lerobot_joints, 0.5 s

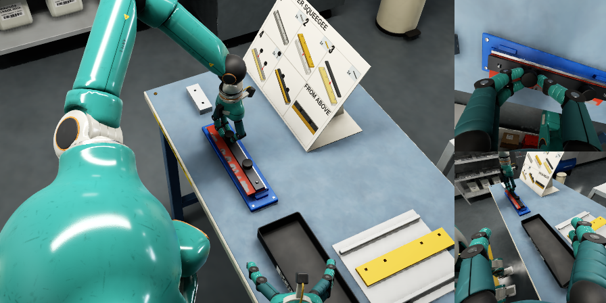R joints 30 32 -3 143 76 -82 80, 335 -46 243, 24 86 -45, 96 -26 2, 126, tips 0 -75 146, 12 74 147, -12 74 147. L joints -41 125 19 111 -72 47 -41, 335 455 71, -1 1 -100, 44 -90 -1, 18, tips 0 18 146, 12 -18 147, -12 -16 146. Torso joints 471. Base. Camera 114 -440 1120, 15 62 -77, 97 -23 1
{"right_j1.pos": 29.9, "right_j2.pos": 31.5, "right_j3.pos": -2.9, "right_j4.pos": 143.2, "right_j5.pos": 76.4, "right_j6.pos": -82.1, "right_j7.pos": 80.2, "right_grip.pos": 100, "right_thumb_x.pos": 0.0, "right_thumb_y.pos": -74.9, "right_thumb_z.pos": 145.6, "right_index_x.pos": 11.5, "right_index_y.pos": 73.6, "right_index_z.pos": 146.7, "right_middle_x.pos": -11.5, "right_middle_y.pos": 73.6, "right_middle_z.pos": 146.7, "left_j1.pos": -41.0, "left_j2.pos": 124.9, "left_j3.pos": 19.4, "left_j4.pos": 110.7, "left_j5.pos": -72.3, "left_j6.pos": 47.3, "left_j7.pos": -40.7, "left_grip.pos": 15, "left_thumb_x.pos": 0.0, "left_thumb_y.pos": 18.1, "left_thumb_z.pos": 145.6, "left_index_x.pos": 11.5, "left_index_y.pos": -18.4, "left_index_z.pos": 146.6, "left_middle_x.pos": -11.5, "left_middle_y.pos": -16.5, "left_middle_z.pos": 146.1, "t1.pos": 471.2, "forward.pos": 0.0, "left.pos": 0.0, "turn_left.pos": 0.0}

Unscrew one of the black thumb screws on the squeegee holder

{"right_j1.pos": 29.8, "right_j2.pos": 31.5, "right_j3.pos": -3.2, "right_j4.pos": 143.2, "right_j5.pos": 76.2, "right_j6.pos": -82.0, "right_j7.pos": 80.1, "right_grip.pos": 100, "right_thumb_x.pos": 0.0, "right_thumb_y.pos": -74.9, "right_thumb_z.pos": 145.6, "right_index_x.pos": 11.5, "right_index_y.pos": 73.6, "right_index_z.pos": 146.8, "right_middle_x.pos": -11.5, "right_middle_y.pos": 73.6, "right_middle_z.pos": 146.8, "left_j1.pos": -39.2, "left_j2.pos": 127.0, "left_j3.pos": 15.9, "left_j4.pos": 110.3, "left_j5.pos": -70.1, "left_j6.pos": 45.2, "left_j7.pos": 21.9, "left_grip.pos": 3, "left_thumb_x.pos": 0.0, "left_thumb_y.pos": 6.1, "left_thumb_z.pos": 140.8, "left_index_x.pos": 11.5, "left_index_y.pos": -9.8, "left_index_z.pos": 143.7, "left_middle_x.pos": -11.5, "left_middle_y.pos": -9.0, "left_middle_z.pos": 143.5, "t1.pos": 472.0, "forward.pos": 0.0, "left.pos": 0.0, "turn_left.pos": 0.0}
